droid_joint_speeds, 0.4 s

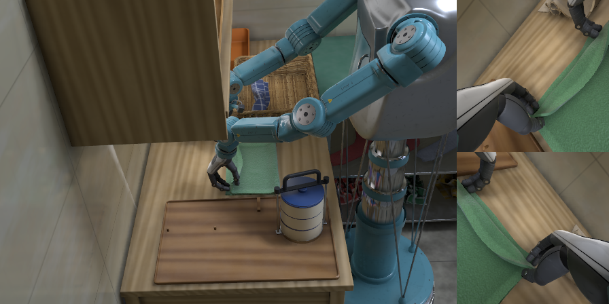R joints 46 2 -44 39 27 -63 19, 511 -116 33, -42 -6 -91, 90 12 -42, 16, tips 15 31 125, 21 62 125, 4 63 125. L joints 50 3 -59 36 38 -60 24, 509 103 29, -42 6 -91, -90 13 42, 19, tips 16 -29 124, 21 -64 125, 4 -62 126. Torso joints 454. Base. Camera 405 1413 1221, 6 -78 -63, -100 -2 -7

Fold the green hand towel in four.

[-0.05, 0.05, 0.00, 0.13, -0.01, -0.05, 0.03, 0.97, 0.000, 0.015, 0.000, 0.000, -0.016, 0.000, 0.000, -0.015, 0.000, -0.04, 0.05, -0.01, 0.11, -0.02, -0.03, 0.05, 0.92, -0.002, -0.007, 0.000, 0.000, 0.012, 0.000, 0.000, 0.017, 0.000, 0.000, 0.000, 0.000, 0.000]
